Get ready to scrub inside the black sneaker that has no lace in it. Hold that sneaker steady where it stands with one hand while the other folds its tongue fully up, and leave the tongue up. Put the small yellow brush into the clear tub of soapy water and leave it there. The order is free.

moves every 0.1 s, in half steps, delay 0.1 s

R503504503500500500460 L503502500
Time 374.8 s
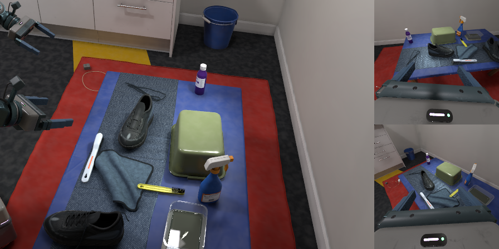C542 R426674453559548565574500433110e357608346 L379700581587546482475509404110e264666534

R520508506500504503460
R542512512499510507460
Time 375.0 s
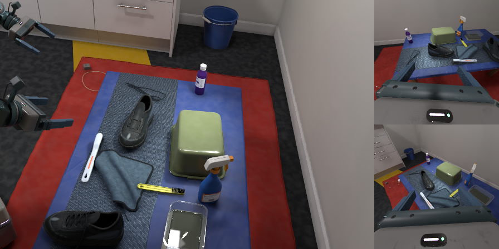C542 R426674453559548565574500432110e357608346 L379700581587546482475509404110e264666534

R572518516497518514500
R595526522494526520460
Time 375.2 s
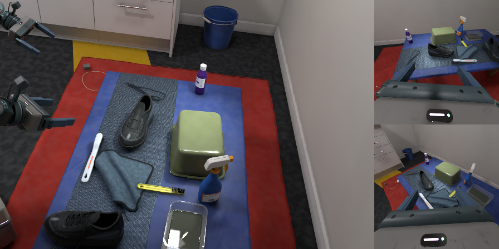C542 R429674453561549563572501430085e357610347 L379700581587546482475509404110e264666534

R610532526494530525476
R617542531494534528500
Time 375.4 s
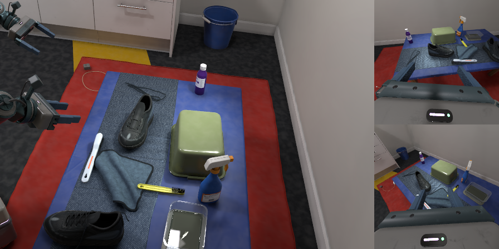C542 R437676455563553557566504425050e357617350 L379700581587546482475509404110e264666534

R621548532493534530500
R621554532493536530500
